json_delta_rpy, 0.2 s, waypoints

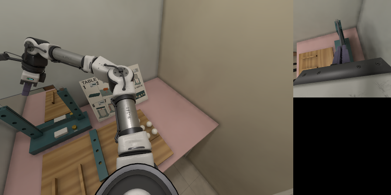R 723 450 333, -23 61 -75, 94 35 0, 3. Base. Head -12 44. Camera 250 -16 662, 70 -14 -70, -20 -98 0

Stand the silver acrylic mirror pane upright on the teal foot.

{"arm": {"position": {"x": 1.0, "y": -0.2, "z": -29.0}, "rotation": {"roll": -0.1, "pitch": -0.1, "yaw": 0.0}, "grip": 0.00}}
